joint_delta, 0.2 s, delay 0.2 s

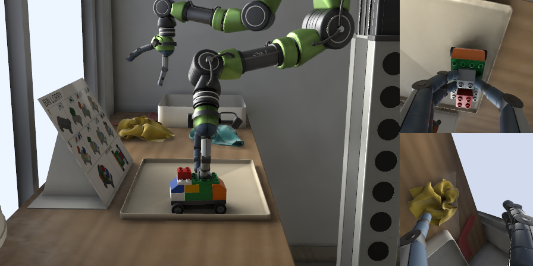R joints 18 17 83 6 -106 -4, 622 -371 253, 58 -4 -81, 78 -25 57, 126, tips 0 -75 146, 12 74 147, -12 74 147. L joints 22 -4 85 -37 -71 -96, 401 406 101, 5 -4 -100, -10 99 -4, 25, tips 0 21 144, 12 -21 146, -12 -21 146. Torso joints 816. Base. Camera 390 1599 453, 2 -98 -22, -100 -2 1

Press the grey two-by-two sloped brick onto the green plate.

R499502500500499501500i500500500m500500500 L501498503504496496485t500470484i500526489m500526489 T499 B500500500
